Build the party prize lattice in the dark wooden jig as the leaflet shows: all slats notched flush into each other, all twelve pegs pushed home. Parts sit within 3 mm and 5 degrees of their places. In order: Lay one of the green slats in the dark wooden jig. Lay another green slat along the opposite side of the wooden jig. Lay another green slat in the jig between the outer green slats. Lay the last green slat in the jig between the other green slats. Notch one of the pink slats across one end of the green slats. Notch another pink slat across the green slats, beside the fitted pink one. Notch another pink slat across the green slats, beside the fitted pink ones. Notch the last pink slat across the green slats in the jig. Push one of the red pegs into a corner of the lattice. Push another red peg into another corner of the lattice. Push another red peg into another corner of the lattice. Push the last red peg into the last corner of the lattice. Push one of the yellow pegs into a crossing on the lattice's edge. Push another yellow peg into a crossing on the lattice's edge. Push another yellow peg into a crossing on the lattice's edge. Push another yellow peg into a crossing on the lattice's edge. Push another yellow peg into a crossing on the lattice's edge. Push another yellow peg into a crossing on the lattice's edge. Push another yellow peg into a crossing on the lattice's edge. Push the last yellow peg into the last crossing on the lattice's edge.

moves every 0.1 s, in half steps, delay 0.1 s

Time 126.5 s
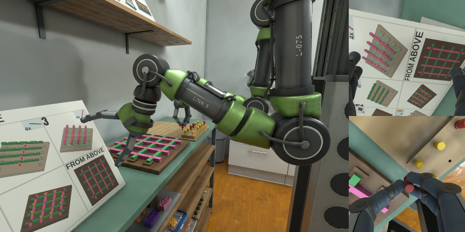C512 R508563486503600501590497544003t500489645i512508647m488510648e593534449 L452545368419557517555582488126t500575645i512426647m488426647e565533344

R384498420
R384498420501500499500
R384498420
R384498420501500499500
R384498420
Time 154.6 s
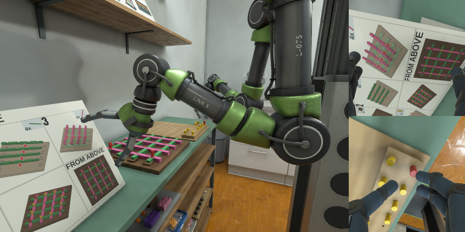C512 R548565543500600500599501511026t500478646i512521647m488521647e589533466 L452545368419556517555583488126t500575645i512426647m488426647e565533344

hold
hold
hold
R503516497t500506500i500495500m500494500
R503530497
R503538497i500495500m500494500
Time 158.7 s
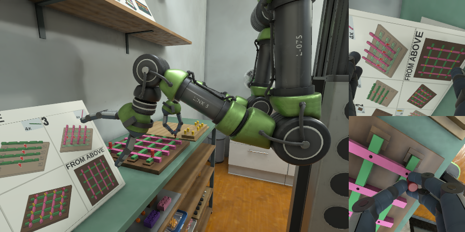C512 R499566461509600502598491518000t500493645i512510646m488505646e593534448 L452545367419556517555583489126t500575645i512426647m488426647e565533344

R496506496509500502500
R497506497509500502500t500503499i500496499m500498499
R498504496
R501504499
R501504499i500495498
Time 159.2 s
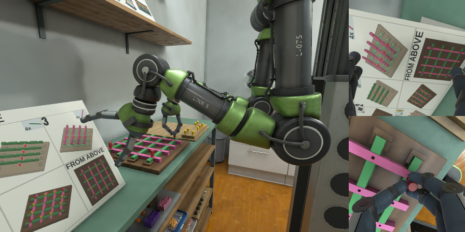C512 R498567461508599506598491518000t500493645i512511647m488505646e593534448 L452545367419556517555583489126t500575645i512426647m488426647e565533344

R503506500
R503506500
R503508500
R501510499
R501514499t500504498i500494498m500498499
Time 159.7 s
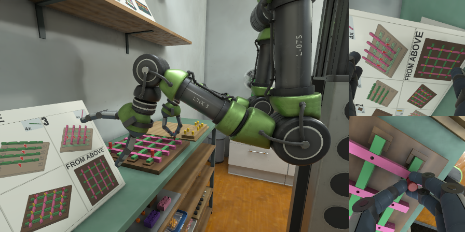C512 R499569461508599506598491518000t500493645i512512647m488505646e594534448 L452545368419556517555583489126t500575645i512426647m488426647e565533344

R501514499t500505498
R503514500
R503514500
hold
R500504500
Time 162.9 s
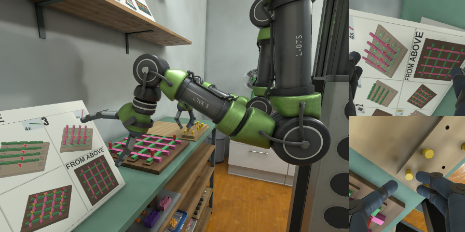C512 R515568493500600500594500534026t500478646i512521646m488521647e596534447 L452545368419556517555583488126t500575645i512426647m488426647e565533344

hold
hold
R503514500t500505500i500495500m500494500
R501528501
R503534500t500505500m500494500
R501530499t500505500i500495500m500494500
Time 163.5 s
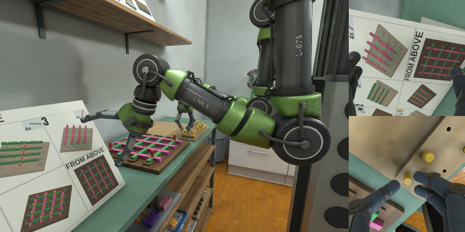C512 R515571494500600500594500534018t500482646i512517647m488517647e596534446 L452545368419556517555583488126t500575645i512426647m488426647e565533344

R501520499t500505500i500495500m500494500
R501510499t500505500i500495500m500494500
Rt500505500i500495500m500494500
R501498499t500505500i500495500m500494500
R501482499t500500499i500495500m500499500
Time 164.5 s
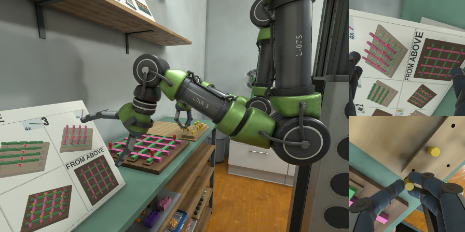C512 R512566491500600500594499535003t500489645i512511647m488508647e595534447 L452545368419556517555583488126t500575645i512426647m488426647e565533344

R407488406501496496500t500505498
R401496400
R401498400500496497500t500506497i500494497m500495498
R401498400501496499500m500494498
R401498400501496499500t500507497i500493497
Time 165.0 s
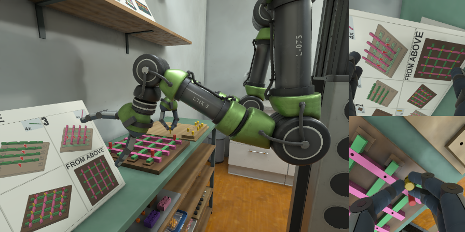C512 R492564472504600501593496537002t500490645i512510646m488508647e586534451 L452545368419557517555583488126t500575645i512426647m488426647e565533344

R400498399501496499500
R400498399500496497500
R401498398
R403498399501496499500
R403496402501496499500
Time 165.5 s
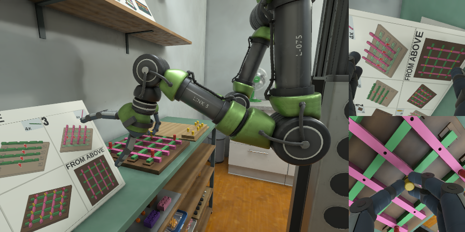C512 R471564451506600503592493540002t500490645i512510646m488508647e568531450 L452545367419557517555582489126t500575645i512426647m488426647e565533344

R404496403501496499500
R407498406
R418500415501498499500
R431502430
R452510452500498500500
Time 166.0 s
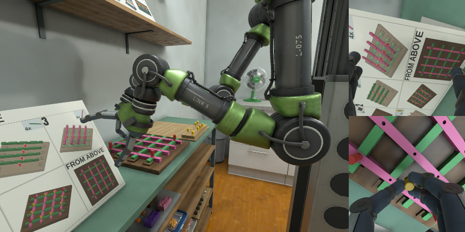C512 R451565432509600504590490542002t500490645i512510646m488508647e549523445 L452545367419557517555582489126t500575645i512426647m488426647e565533344

R473518470
R489516488
Rt500505498i500495498m500496498
hold
hold
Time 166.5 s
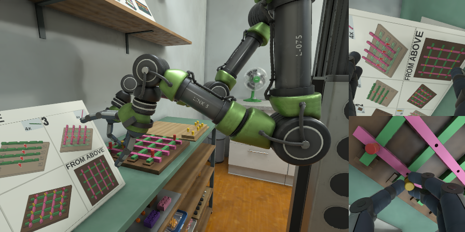C512 R446567427509600504590490542002t500490645i512510646m488508647e543519442 L452545367419556517555583489126t500575645i512426647m488426647e565533344

hold
hold
hold
hold
R503498503
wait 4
R504502501496500504500
R506504503493500510500
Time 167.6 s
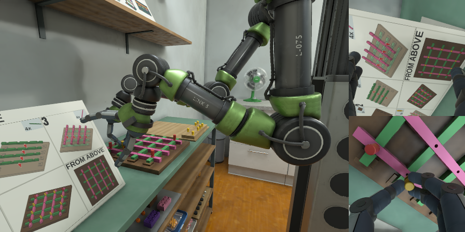C512 R446567427508600504590491542002t500490645i512510646m488508647e543519442 L452545367419556517555583489126t500575645i512426647m488426647e565533344

hold
R504504504
R503506503
R501508501
R501510501
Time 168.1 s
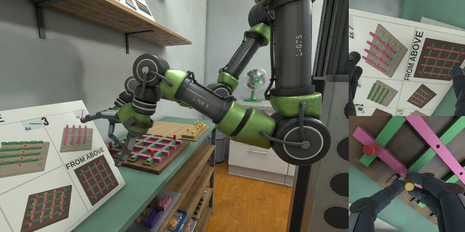C512 R447568427504600501590496543002t500490645i512510646m488508647e546521443 L452545367419556517555583489126t500575645i512426647m488426647e565533344

R503510500
R503512500
R503512500
R503514500
R501512501
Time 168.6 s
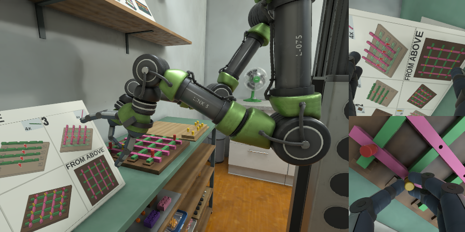C512 R447571427504600501590496543002t500490645i512510646m488508646e546521443 L452545367419556517555583489126t500575645i512426647m488426647e565533344

hold
R501504501
hold
hold
Rt500503499i500496499m500497500
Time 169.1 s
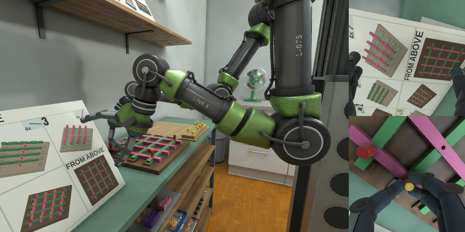C512 R446573427504600501590496543002t500490645i512510646m488508646e546521443 L452545367419556517555583489126t500575645i512426647m488426647e565533344

Rt500501500i500499500m500499500
Rt500499500i500501500m500501500
Rt500498500i500502500m500502500
Rt500497500i500503500m500504500
Rt500496500i500505500m500505500
Rt500491500i500511500m500513500
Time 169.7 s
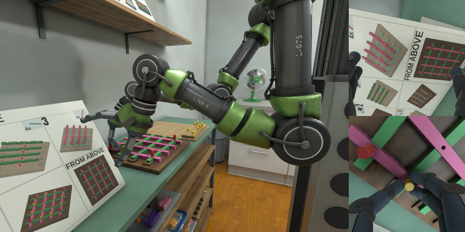C512 R447573427504600501590496543008t500487646i512513647m488511647e546521443 L452545367419557517555583489126t500575645i512426647m488426647e565533344

Rt500492500i500509500m500511500
Ri500505500m500507500
Rt500497500
R503494500
R503478500
R507460504
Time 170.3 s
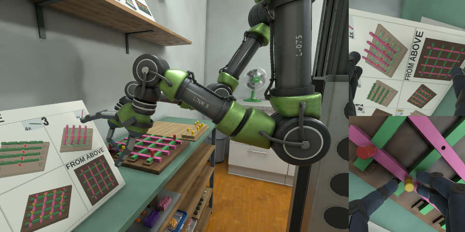C512 R447573427504600501590496543026t500478646i512522647m488521647e546521443 L452545367419556517555583489126t500575645i512426647m488426647e565533344

R531454522
R561458546499500501500
R587472568
R603486579
R611494586
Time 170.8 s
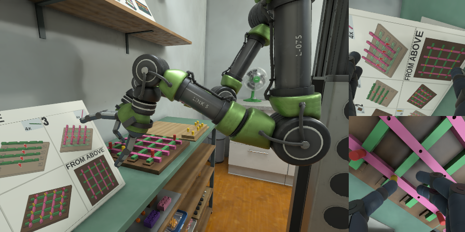C512 R454565433503600501590497543026t500478646i512521647m488521647e553525445 L452545367419557517555583489126t500575645i512426647m488426647e565533344

R612498588500500500500
R612498588
R612500588500500500500
R614500586500500500500
R614500586
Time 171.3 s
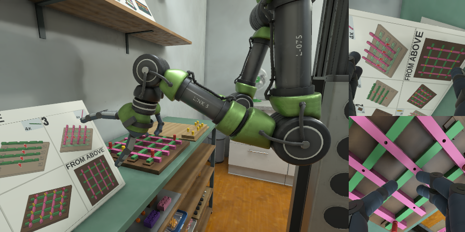C512 R477565451502600500590498543026t500478646i512521647m488521647e574532450 L452545367419556517555583489126t500575645i512426647m488426647e565533344

R614500586501500501500
R612500588
R612500588500500500500
R611500586500500500500
R611500583500500500500
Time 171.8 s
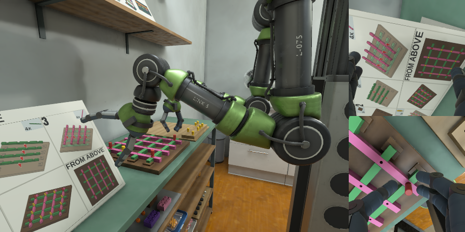C512 R500565470501600500591499543026t500478646i512521647m488521647e593534449 L452545368419556517555583489126t500575645i512426647m488426647e565533344

R608500581
R597502574500500500500
R583506564
R559514545
R537522528
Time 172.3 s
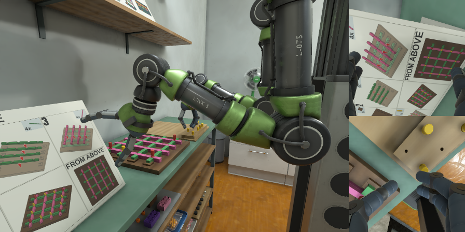C512 R521565486500600499591500543026t500478646i512521647m488521647e601534442 L452545368419556517555583489126t500575645i512426647m488426647e565533344

R519518515
hold
R504504501
hold
hold
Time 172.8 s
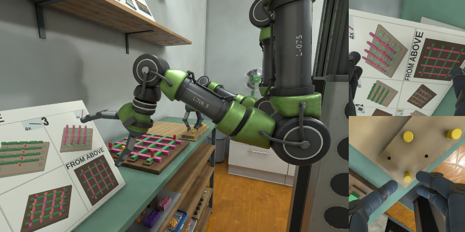C512 R525568490500600500590500543026t500478646i512521647m488521647e602534441 L452545368419556517555583488126t500575645i512426647m488426647e565533344

hold
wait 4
R501514499t500505500i500495500m500495500
R501528496
R501536496t500505500i500495500m500495500
R501534499t500505500i500495500m500494500
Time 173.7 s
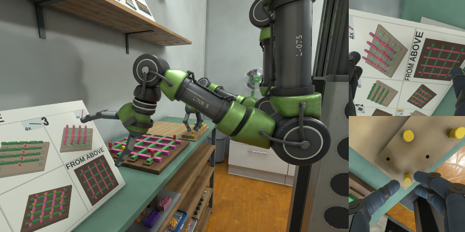C512 R525571489501600500591500542019t500482646i512518647m488518647e603534440 L452545368419556517555583488126t500575645i512426647m488426647e565533344

Rt500505500i500495500m500494500
Rt500505500i500495500m500494500
Rt500505500i500495500m500494500
R501498499t500505500i500495500m500494500
R501482499t500501500i500495500m500499500
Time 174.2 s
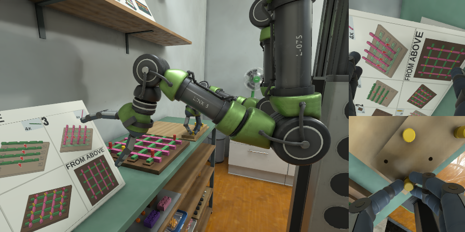C512 R525575489501600500591500542006t500488646i512511647m488511647e603534440 L452545368419556517555583488126t500575645i512426647m488426647e565533344

R499464499t500502499i500499500m500498499
R481442491t500505498i500497499m500495498
R458434481t500509497i500496498m500492497
R424448464501500499500t500507497m500494497
R397470453m500494498
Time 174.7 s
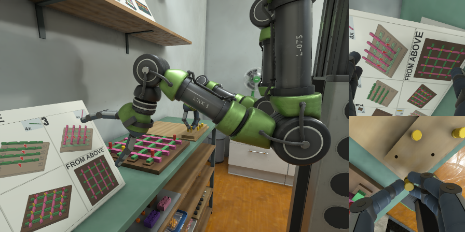C512 R521566488500600500591500542003t500490646i512510647m488510647e602534442 L452545368419556517555583488126t500575645i512426647m488426647e565533344

R381488444503500497500
R375496441t500506498i500495498m500493498
R374498440501500499500t500507497m500492497
R372498439500500497500t500508497
R371498440500500497500i500494498
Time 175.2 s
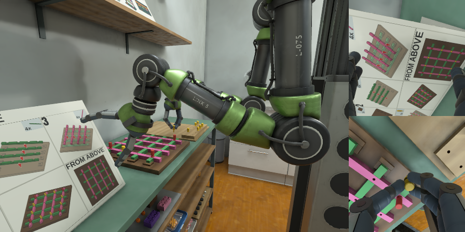C512 R496564477503600502590496542003t500490645i512509647m488509647e588534451 L452545368419557517555582488126t500575645i512426647m488426647e565533344

R371498440501500499500
R372498442501500499500
R372496442501500499500
R372496442501500499500
R374496440501500499500
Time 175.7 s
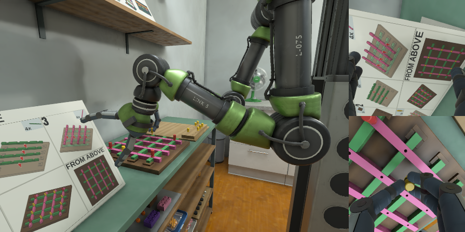C512 R469564465506600502590493542002t500490645i512509647m488509647e566530454 L452545368419557517555583488126t500575645i512426647m488426647e565533344

R375498441501500499500
R381498444501500499500
R393500452
R410504459501500499500
R439512472
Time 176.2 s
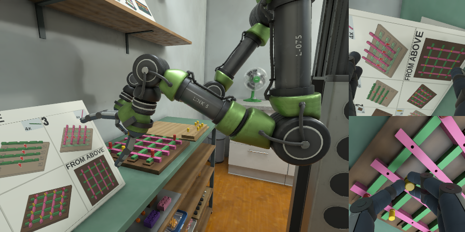C512 R444564453509600504590490542002t500490645i512509647m488509647e542519452 L452545367419557517555582489126t500575645i512426647m488426647e565533344

R464518484
R487516494
R496508499500500503500t500507497i500495497m500493497
Rt500505498i500496498m500494498
hold
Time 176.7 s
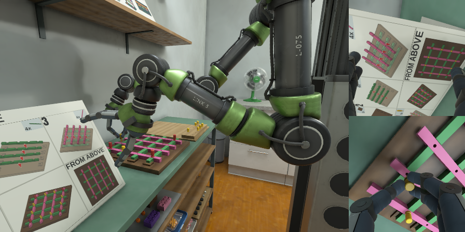C512 R437567450509599504590490542002t500490645i512509647m488509647e535513451 L452545367419556517555583489126t500575645i512426647m488426647e565533344

hold
hold
R504504501496500502500
R503508503493500502500
R503510503
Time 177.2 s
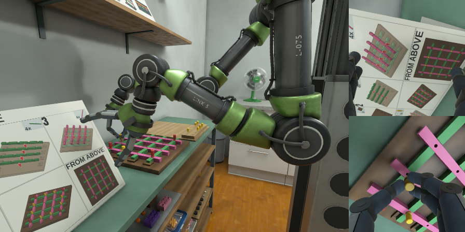C512 R437567450508600503590491542002t500490645i512510646m488509647e535513451 L452545367419557517555583489126t500575645i512426647m488426647e565533344

R503508503496500502500
R503506500
R503506500
R503508500
R503510500
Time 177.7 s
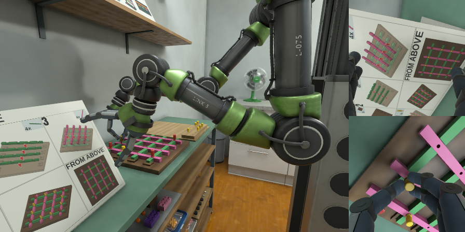C512 R437569450508600501590493543002t500490645i512510646m488509647e535514452 L452545367419556517555583489126t500575645i512426647m488426647e565533344

R503512500
R503514500
R503514500
R501512501
hold
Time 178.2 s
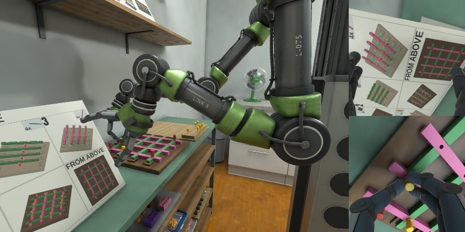C512 R438572450508600501590493542002t500490645i512510646m488509647e536514452 L452545367419556517555583489126t500575645i512426647m488426647e565533344

hold
R503502500
Rt500506497
Rt500507497i500495498m500493497
Rt500508497i500494498m500492497
Rt500506498i500496498m500494497
Rt500499499i500502499m500501498
Rt500491500i500509500m500509499
Rt500488501i500511501m500511500
Rt500488501i500511501m500512501
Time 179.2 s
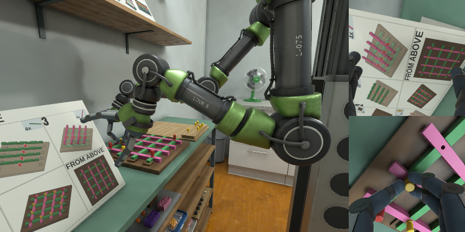C512 R437573450508600501590493542006t500488645i512511646m488511646e535514452 L452545367419556517555583489126t500575645i512426647m488426647e565533344

Rt500494500i500506500m500507500
Rt500498500i500502500m500502500
hold
R503488500
R503468500
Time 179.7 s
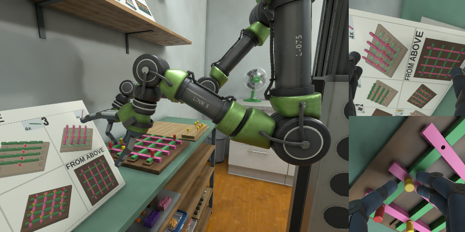C512 R438573450508600501590493543026t500478645i512521647m488521646e536514452 L452545367419556517555583489126t500575645i512426647m488426647e565533344

R518456510
R546454530
R578466551
R600478566500500503500
R612490573
